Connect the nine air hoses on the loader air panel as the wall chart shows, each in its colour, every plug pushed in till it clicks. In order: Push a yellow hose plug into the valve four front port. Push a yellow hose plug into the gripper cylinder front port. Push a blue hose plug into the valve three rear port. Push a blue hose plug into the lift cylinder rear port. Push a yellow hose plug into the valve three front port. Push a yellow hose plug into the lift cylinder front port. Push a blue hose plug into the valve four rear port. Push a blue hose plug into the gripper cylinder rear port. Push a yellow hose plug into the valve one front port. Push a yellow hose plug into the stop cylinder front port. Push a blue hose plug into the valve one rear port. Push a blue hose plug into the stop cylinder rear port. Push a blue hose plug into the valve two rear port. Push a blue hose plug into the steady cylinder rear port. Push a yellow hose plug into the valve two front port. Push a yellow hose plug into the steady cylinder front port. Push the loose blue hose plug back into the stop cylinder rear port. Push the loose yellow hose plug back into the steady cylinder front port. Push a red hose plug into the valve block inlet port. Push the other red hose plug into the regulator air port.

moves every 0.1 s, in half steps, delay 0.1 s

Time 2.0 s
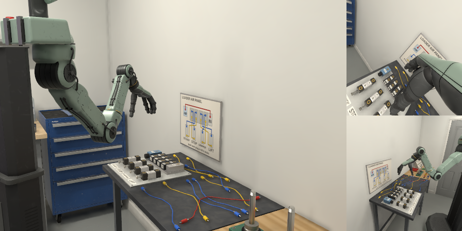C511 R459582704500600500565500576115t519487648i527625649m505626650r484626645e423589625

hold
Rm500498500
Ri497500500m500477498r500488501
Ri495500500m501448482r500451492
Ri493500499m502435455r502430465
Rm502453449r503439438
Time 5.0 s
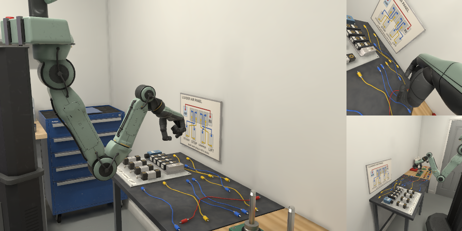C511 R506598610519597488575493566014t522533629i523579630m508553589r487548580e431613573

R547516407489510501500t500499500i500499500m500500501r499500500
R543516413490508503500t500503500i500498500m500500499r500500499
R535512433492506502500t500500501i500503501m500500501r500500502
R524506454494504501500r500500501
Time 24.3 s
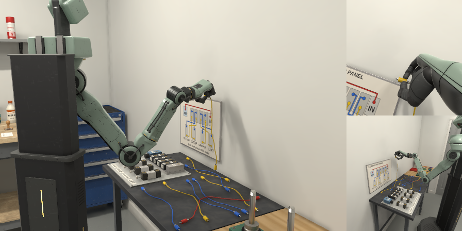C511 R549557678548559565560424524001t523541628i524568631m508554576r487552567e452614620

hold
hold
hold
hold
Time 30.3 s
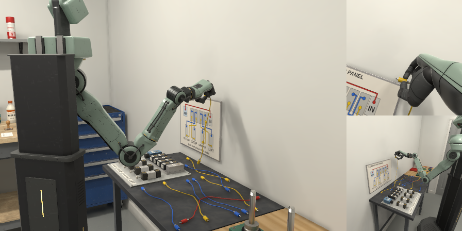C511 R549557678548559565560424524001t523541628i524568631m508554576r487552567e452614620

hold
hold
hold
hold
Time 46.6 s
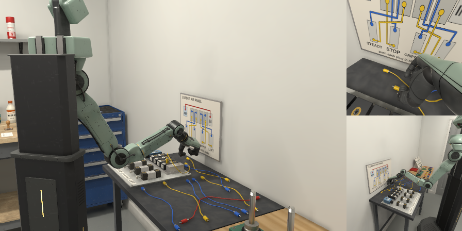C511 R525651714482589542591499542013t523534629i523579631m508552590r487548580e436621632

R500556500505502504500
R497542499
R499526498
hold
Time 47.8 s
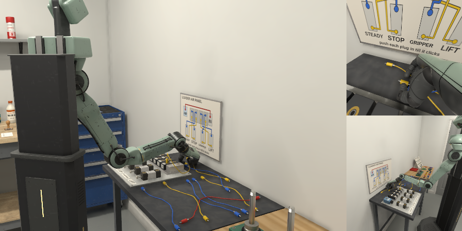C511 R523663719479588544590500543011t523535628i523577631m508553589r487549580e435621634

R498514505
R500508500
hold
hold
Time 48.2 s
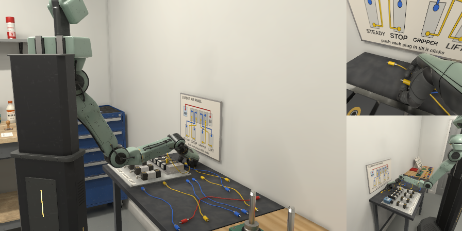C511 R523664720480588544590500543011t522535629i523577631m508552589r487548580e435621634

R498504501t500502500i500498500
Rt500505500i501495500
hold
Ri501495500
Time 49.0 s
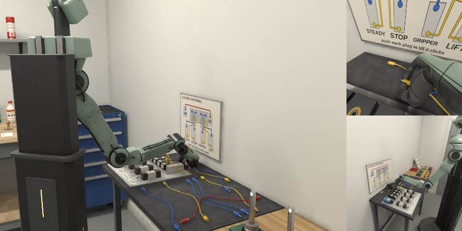C511 R523664720480588544590499543004t523537629i524568631m508552589r487548580e435621634

Rt500509497i501494496m500500497r500500497
Rt501515494i502489493m500500496r500500496
R498502501t502516493i503487492
R495496507m500500496r500500496
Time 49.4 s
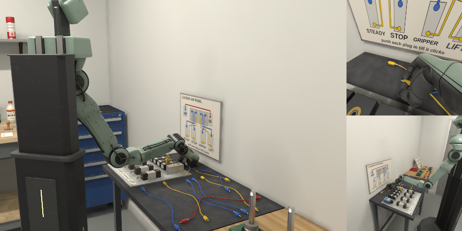C511 R523664720480588544590500543000t522541628i525567630m508552586r487548576e435621634

R490492516t502514494m500500496
R483494533t502514494m500500496r500500497
R481498546m500500496r500501497
R485504537
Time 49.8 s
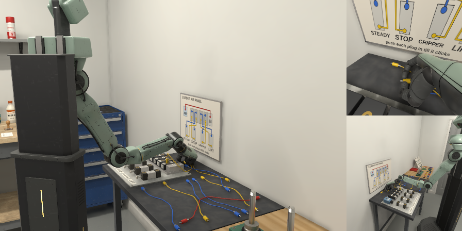C511 R519663727479588544590500543000t521542628i530566630m508552581r487549573e435621637

R492508520i497487493m500500497r500500497
R496506509t503509496i497492495m500500501r500499501
Rt502499501i495503499m500500507r500499505
Rt502492503i494511500r500499507
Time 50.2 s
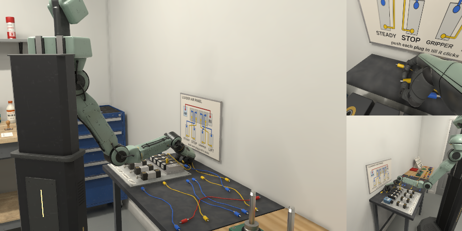C511 R518664730479588544590500543000t521542628i528568630m508552581r487548573e434620638

Rt501491503i496512500m500500508r500500507
Rt500491502i497511500m500500505
Rt499492500i498504500
R499504498i499500500
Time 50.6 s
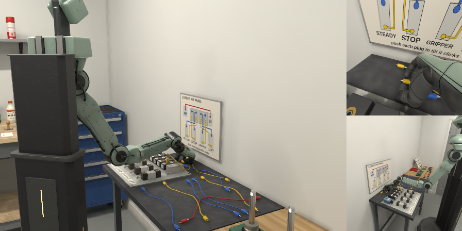C511 R518664730479588544590500543014t523534629i523581630m508552589r487548579e435620638

hold
Rr500500501
Rt500499499i500499500m499501502
R499500498
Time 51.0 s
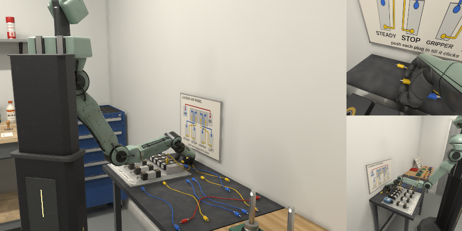C511 R518664730479588544590500543015t523532628i523579630m508552589r487548580e435620638

R500494496t499500499
R504484487t499501500
R511476477t500502501
R514480470m501500499
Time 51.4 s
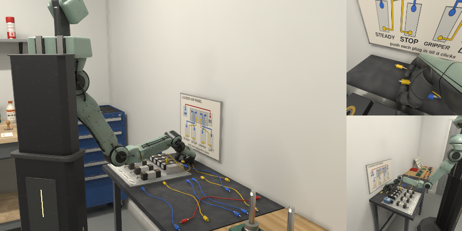C511 R519661727480588544590500543014t522533628i523579630m507553590r487548580e435621637

R511490474t500501501
R508498485
R503500496t500501500
hold
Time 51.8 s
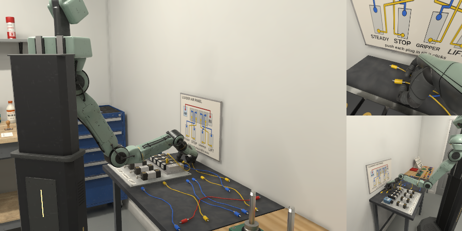C511 R521660723479587544590500543013t522534629i523579630m508553589r487548580e435621635

hold
hold
R501500502500494500500
R504500503498486501500
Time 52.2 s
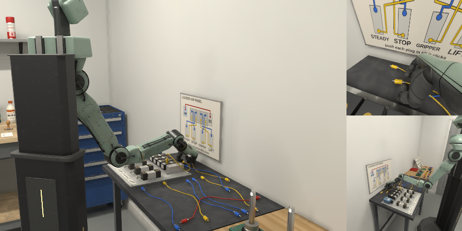C511 R521660723479588543589500545013t522534629i523579630m508553589r487548580e436620635

R505500504498478501500
R505500506500474500500
R507498505502478499500
R504498503501484502500
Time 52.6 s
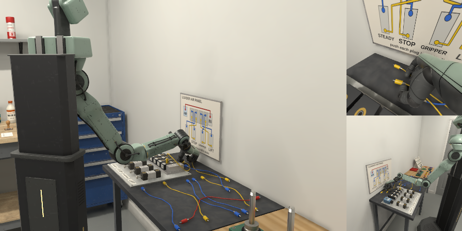C511 R522660724472588539580500559013t522534629i523579630m508553589r487548580e442617637

R500498500501492502500
hold
R500500500
hold
R498502501
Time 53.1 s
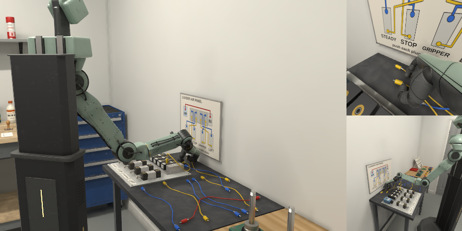C511 R522660724469587538578500562013t522534629i523579630m508553589r487548580e444616638

R495512507
R489522514t500501500i500499500
R490524512500502500500r500500499
R495522507t501505498i501495498m500500498r500500497
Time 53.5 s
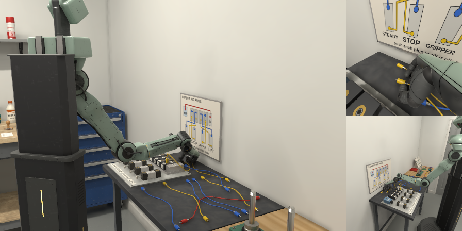C511 R520664727470587538579500562012t522535629i523578630m508553589r487548580e443616638

R497514504t500502500i500498500m499500500r500500499
Rt500503499i501497499
Rt500507498i501493498m500500497r500501498
Rt501512495i502488494r500500496
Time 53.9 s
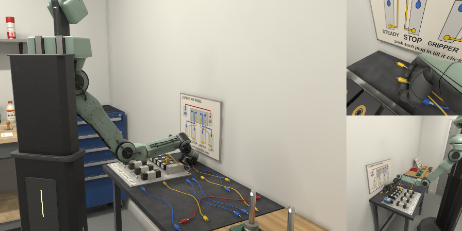C511 R520665727470587538579500562005t523539627i524574629m508553588r487548578e443616639

Rt501512495i502489495m500500496
R496504500t501510496i502491496m500500496r500500497
R496494500m500500496r500500497
R497482499t501510497i501490496m500500496r500500497
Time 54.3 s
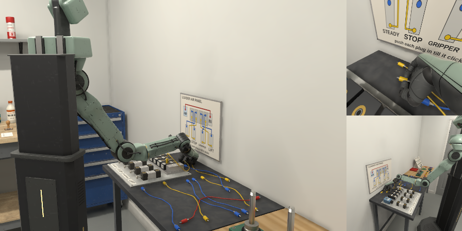C511 R520664727470588538579500562000t523544626i525571628m508553583r486549574e442616638

R498464501500500500500t501509497i501490496m500500496r500501497
R497452499t501505499i501494498r500501497
R499458498t501503500i501496499m500500497r500501497
R500472500t501504499i501494498m500501497r500501497
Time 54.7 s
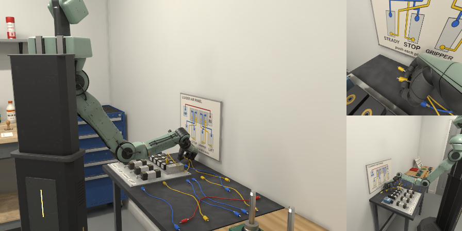C511 R520656727470588538579500561000t522543627i525571630m508553578r486550570e442616638

R501486502i501495498
Rt501505498i501494498m500501498r500501498
Rr500502499
hold
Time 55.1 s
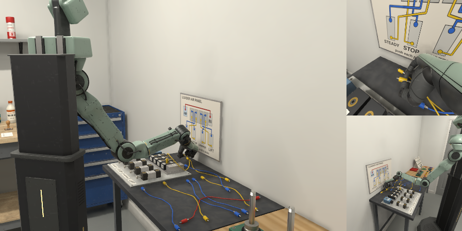C511 R520654727470588538579500562000t522543627i525570630m508554576r486551568e443616639

R499496498499500498500
R493482495496498488500
R485462492494496479500
R478442487488494468500t501507498i501493497
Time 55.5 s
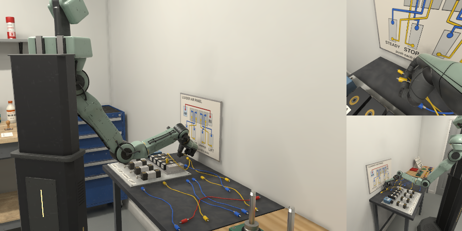C511 R519650726477591535578495563000t522543628i525570630m508554575r486552567e439618638

R471428483484494461500t501508497i501492496
R469422482484496459500t501510496i501490495
R464414478481498458500t502511495i502489494
R460406475480500456500t502513494i502488493
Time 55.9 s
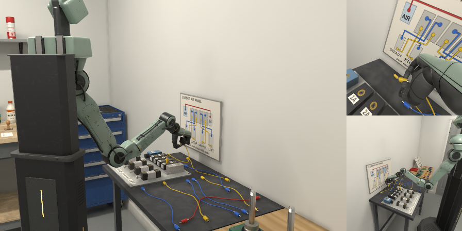C511 R513632721507597523572479566000t522543628i524570630m508554575r486552567e430622637

R448410468476502456500i503487493
R428422456472506458500t503514494
R410444443469510462500i503486493
R396470432467510470500t503514493
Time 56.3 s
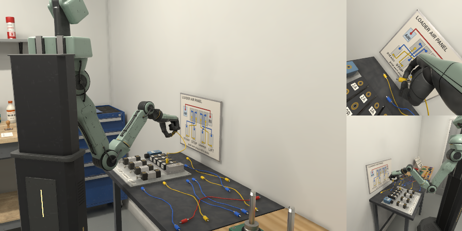C511 R499615710539592504566469568000t522544628i526570631m508554575r486552567e417627635

R391492427464508478500
R394506428463508481500
R398518433460508482500
R407532440454508485500
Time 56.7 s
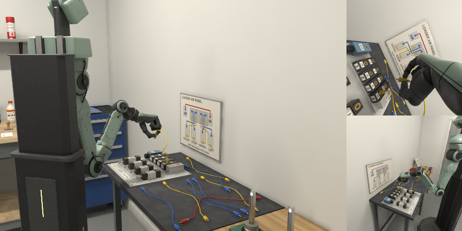C511 R476615693553582478566477572000t522544628i527570631m508554575r486552567e402631624

R414546445451506487500
R425562453448506486500
R440572461451506487500
R460572473463504490500
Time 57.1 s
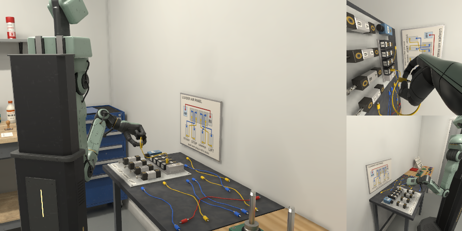C511 R460626681560561449567495574000t522544628i527570631m508554575r486552567e396632613

R478570487477502494500
R490564494
R496554497
R500538500
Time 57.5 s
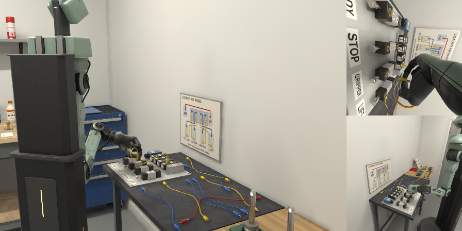C511 R457640679562553442568501573000t522544628i527570631m508554575r486552567e395632607

R500522500t504514492i500487492
R500510500t503509495i499491495
Rt503506497i499494497
Rt501506498i501493497
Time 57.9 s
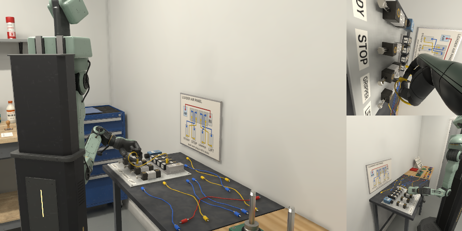C511 R457643679562554443568501574000t523543628i524570631m508554575r486552567e395632606

hold
hold
R500504500499500498500
R499508503496500497500
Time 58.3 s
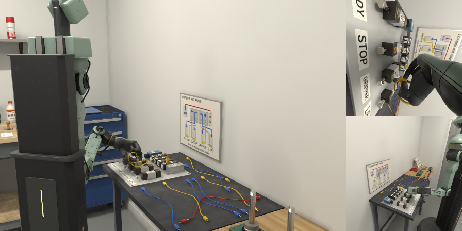C511 R457643679562554443568501574000t522543629i524570631m508554575r486552567e395632606

R499512503496500497500
R499516503496500497500
R500516500
R500512500
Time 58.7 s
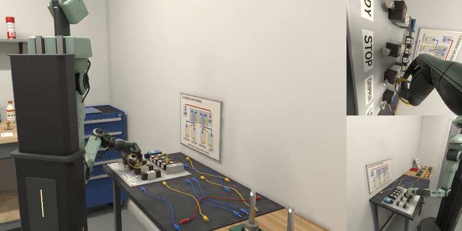C511 R457646679563551441568502573000t522543629i524570631m508554575r486552567e395632606

R500506500
Rt501508496i501491496
Rt502510495i502490495
R501504497t502511495i502489494
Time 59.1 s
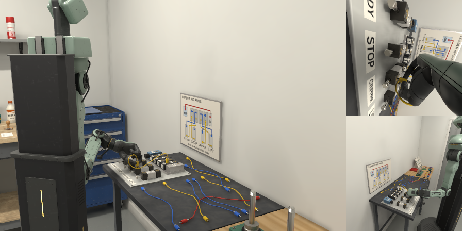C511 R457647680563551441568501573000t521543628i524570631m508554575r486552567e395632606

Rt503513494i503487493
Rt503517491i503483490r500499500
R498504496t504519490i504481489
R497508495i502480488
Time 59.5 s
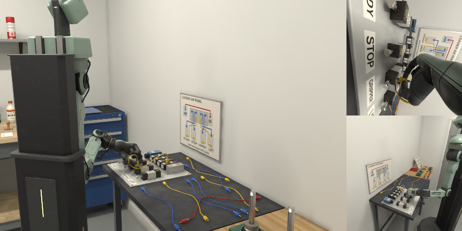C511 R457647680563551441568501573000t522544628i528571631m508554575r486552567e395632606

R496512493
R498516492
R498524492
R499526494
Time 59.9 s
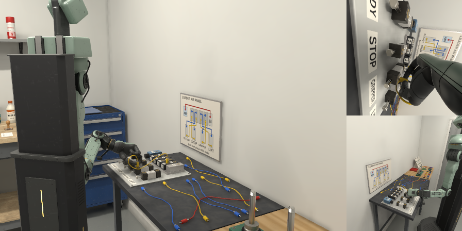C511 R456648679563551442568500574000t521545628i524571631m508554575r486551567e395632605

R499522494
R499514494
R499506494
R499502494
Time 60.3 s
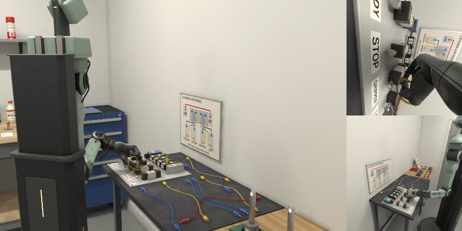C511 R456649679563552442568500574000t521545628i524571631m508554575r486551567e395632605

R499502494
R499502494
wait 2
R500500500500500500500
hold
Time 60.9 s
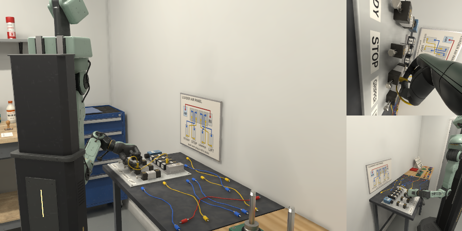C511 R456649679563551442568501574000t522545628i524570631m508554575r486551567e395632605

R499500498
hold
R500500500500500500500
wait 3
Rt503519489
Rt502513492i503485491m500499503r500499502
Rt501501498i501497497m500499507r500499506
Rt500491501i499507499m500497510r500497511
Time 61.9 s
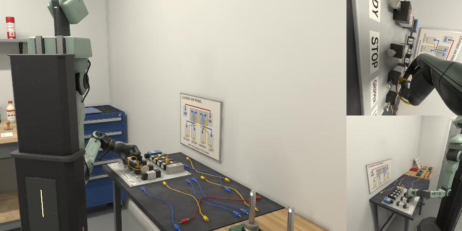C511 R456649679563551442568500574000t522544628i524570631m508553577r486551569e395632605

Rt501489503i499509500m500499510r500498510
Rt501489503i499509500m500500506
Rt500495500i499504500m500501504
Rt500499499
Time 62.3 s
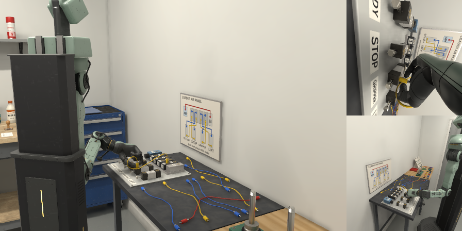C511 R456649679563551442568500574013t522533630i523579630m508552588r486548579e395632605

Rt500501498i500499500
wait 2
R497500499
R495498498498500501500
R492488502
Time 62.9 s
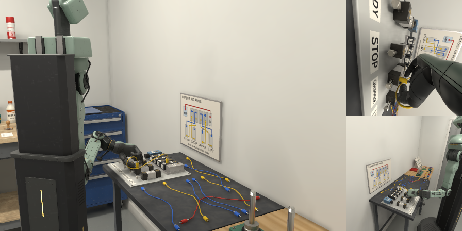C511 R456649679563551442568501574013t522534628i523579630m508552589r486548580e395632605

R488478508t500500501
R488462513
R490444512501500502500
R505426511513500507500
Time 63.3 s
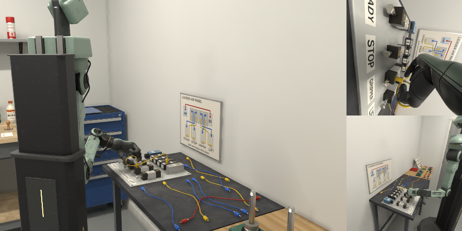C511 R454644681563551442568501574013t522534629i523579630m508552589r486548580e395632607

R527414509527502513500
R548414511538502517500
R562420516545500518500
R570432518545500518500
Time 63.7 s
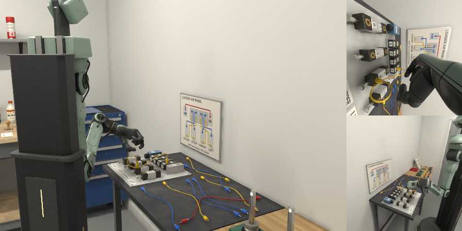C511 R461625684556570455568492573013t522534629i523579630m508552589r486548580e397632617

R577448519539498516500
R580462520535498511500
R586476523530498511500
R594490526525496514500
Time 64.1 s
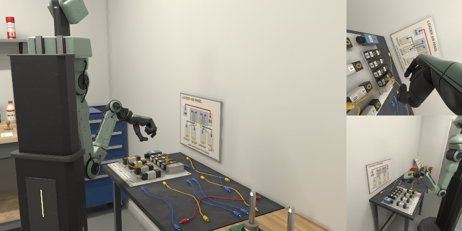C511 R478614690546586479569479569013t522534629i523579630m508552589r486548580e405631627

R597500527523494515500
R599510528523494519500
R604520528525492523500
R599538526525490528500
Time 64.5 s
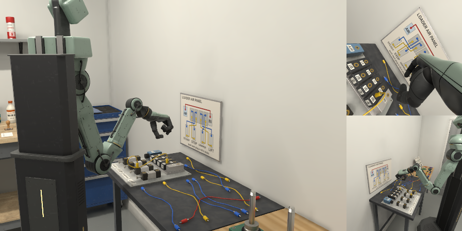C511 R499615697533594497570478568013t522534629i523579630m508552589r486548580e420627632

R583560523524488535500
R570574518524490537500
R555576515522494538500
R542574512522496538500
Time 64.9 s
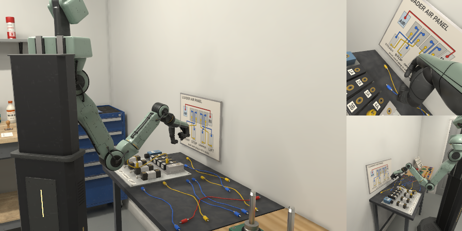C511 R516628702507599515570485570013t522534629i523579630m508552589r486548580e434622632

R537574510520496539500
R533576508519500537500
R529576508517502534500
R522576507513502529500
